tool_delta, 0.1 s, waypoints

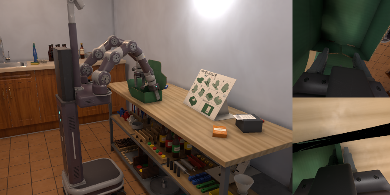R 86 570 1947, 31 95 6, 47 -10 -87, 16. L -59 511 2142, -1 100 0, -86 -1 -52, 66. Base. Camera 602, 0 28 96, 100 1 0

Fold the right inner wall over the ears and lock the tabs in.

R499503502497499499484 L500501507499500500501 B500500500
